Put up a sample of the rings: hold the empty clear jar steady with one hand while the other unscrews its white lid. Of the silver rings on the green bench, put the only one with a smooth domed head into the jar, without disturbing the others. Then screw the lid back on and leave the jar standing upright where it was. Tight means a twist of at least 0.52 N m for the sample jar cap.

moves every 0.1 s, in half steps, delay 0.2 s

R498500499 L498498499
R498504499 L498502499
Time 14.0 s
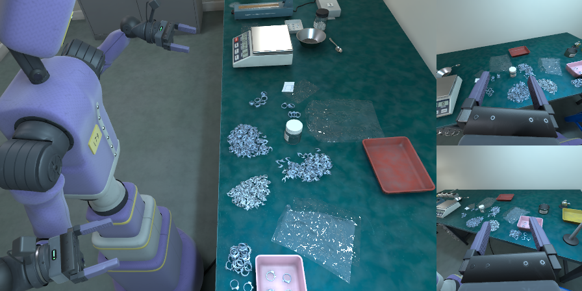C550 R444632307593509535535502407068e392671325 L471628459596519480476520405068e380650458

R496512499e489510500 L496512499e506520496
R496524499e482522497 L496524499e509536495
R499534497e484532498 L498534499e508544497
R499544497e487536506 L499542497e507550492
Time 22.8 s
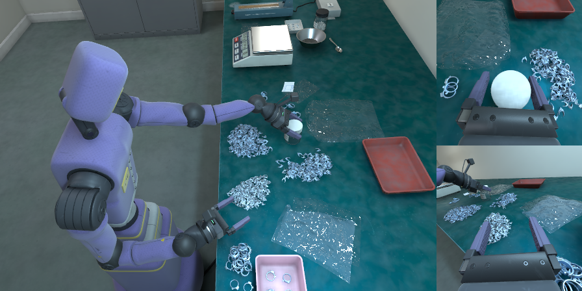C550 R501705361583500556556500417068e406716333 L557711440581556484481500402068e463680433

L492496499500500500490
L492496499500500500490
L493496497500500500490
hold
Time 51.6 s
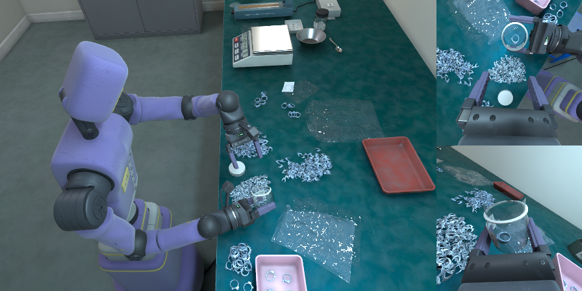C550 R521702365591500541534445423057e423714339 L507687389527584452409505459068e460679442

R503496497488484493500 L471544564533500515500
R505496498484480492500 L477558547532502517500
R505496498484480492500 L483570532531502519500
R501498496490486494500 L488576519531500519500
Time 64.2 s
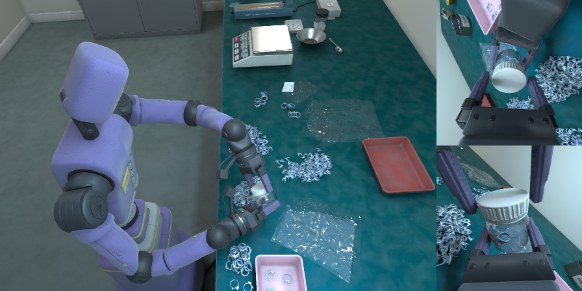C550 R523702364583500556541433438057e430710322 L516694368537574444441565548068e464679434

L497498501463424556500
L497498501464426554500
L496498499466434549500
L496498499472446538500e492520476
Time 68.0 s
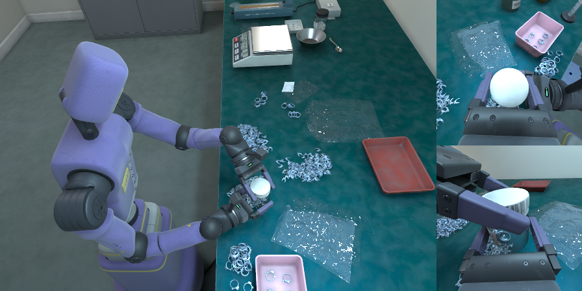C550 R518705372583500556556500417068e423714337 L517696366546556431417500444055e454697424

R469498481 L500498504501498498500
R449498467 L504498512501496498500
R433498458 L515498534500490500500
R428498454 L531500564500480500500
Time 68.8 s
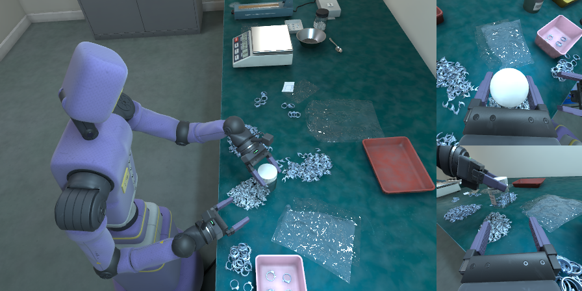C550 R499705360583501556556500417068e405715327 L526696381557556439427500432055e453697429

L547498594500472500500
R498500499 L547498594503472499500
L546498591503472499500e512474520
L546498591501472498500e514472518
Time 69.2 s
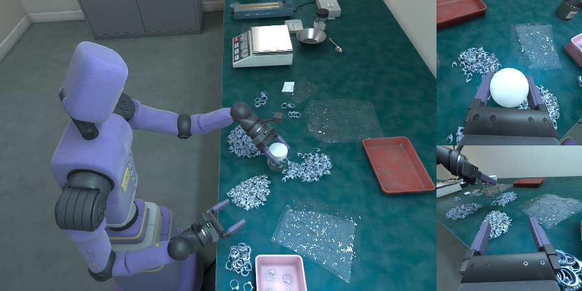C550 R497705358583500556556500417068e403715326 L536697402568556452442499418055e454694435

L545500593500470500500
L543504592500470500500
L541518587503472499500
L536536579503472499500
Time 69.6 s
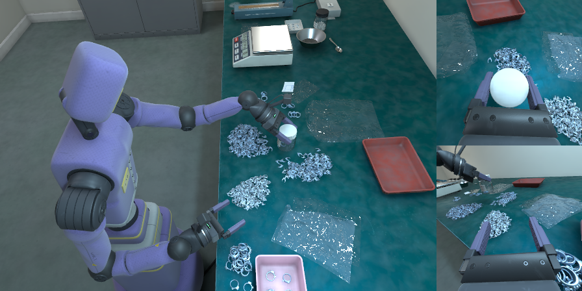C550 R497705358583500556556500417068e402715325 L547698423576556467461499408055e456688439

L526546560500476500500
L514548536500484500500
L504538517503490499500
L499522504
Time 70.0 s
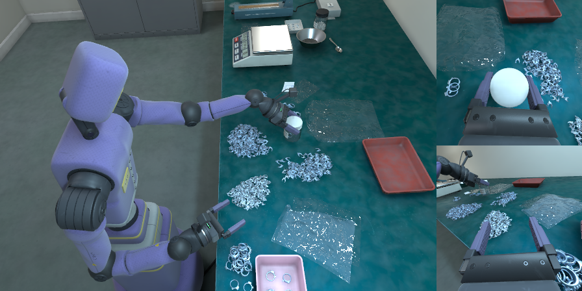C550 R497705358583500556556500417068e402715325 L555706439581556482478499402055e460683438

L494508498500498500512
L493500495
R498498499
hold
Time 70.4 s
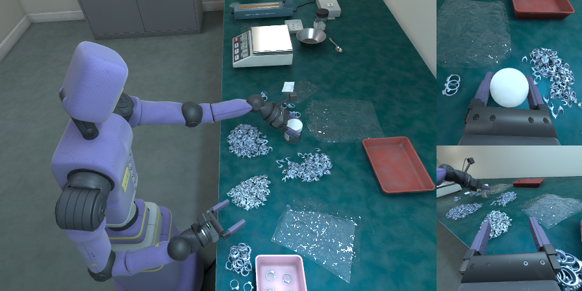C550 R497705358583500556556500417068e402715325 L556711440582556485482500402055e461682437

hold
hold
hold
L494496498
hold
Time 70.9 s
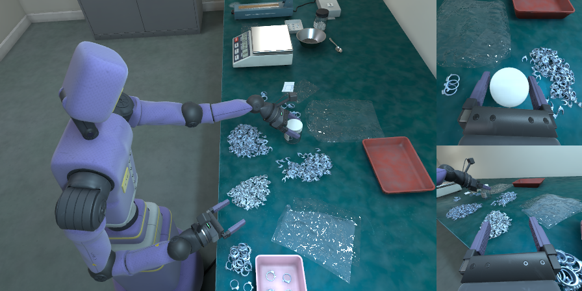C550 R497705358583500556556500417068e402715325 L556711440582556485482500402067e461682436

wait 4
L491496496
hold
hold
L494496498
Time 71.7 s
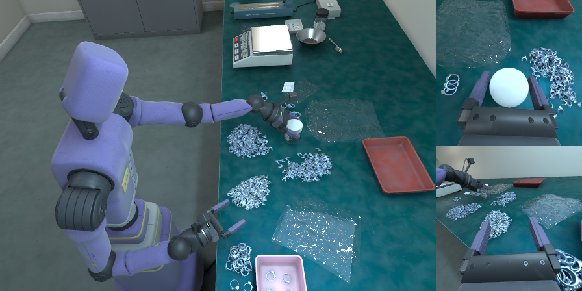C550 R497705358583500556556500417068e402715325 L555711440582556485482500402067e461683437

hold
L493496497
L485490500
L473482504
L457470505
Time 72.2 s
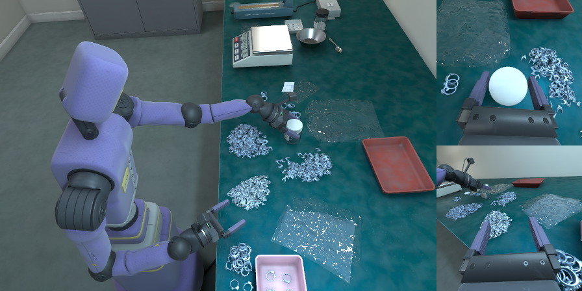C550 R497705358583500556556500417068e402715325 L555711440582556485482500402067e460683437

L444462506500502500500
L439458508e466534510
L442460510e474532494
L456470508e487522490
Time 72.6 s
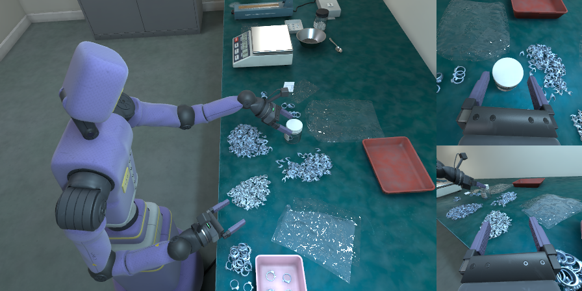C550 R497705358583500556556500417068e402715325 L547705441582556485481500402067e453691442

L470480505e496512488
L485490500
hold
hold
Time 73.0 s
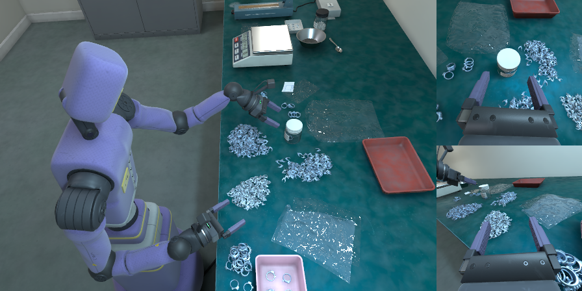C550 R497705358583500556556500417068e403715325 L537698443582556484481500402067e448696441

hold
hold
L500498500
hold
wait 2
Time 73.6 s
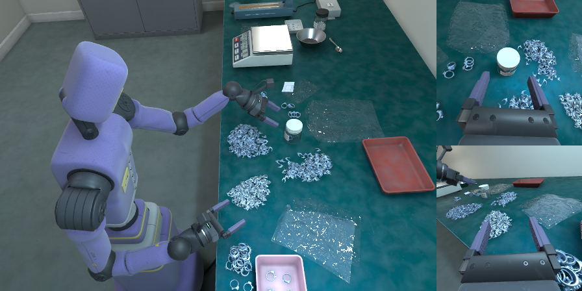C550 R497705358583500556556500417068e403715325 L537698443581556484481500402067e448696441

hold
hold
hold
hold
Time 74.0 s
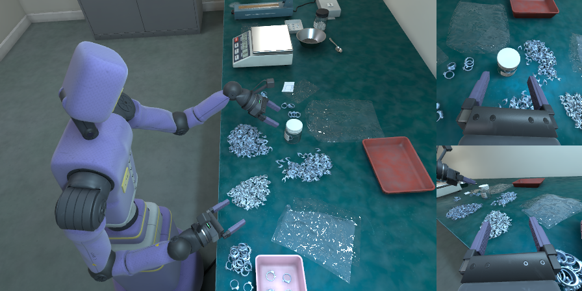C550 R497705358583500556556500417068e403715325 L537698443581556484481500402067e448696441

hold
hold
hold
hold
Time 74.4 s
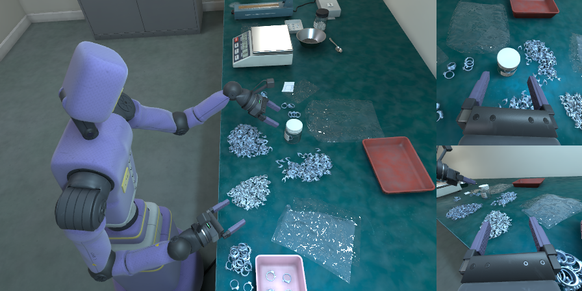C550 R497705358583500556556500417068e403715325 L537698443581556484481500402067e448696441

done
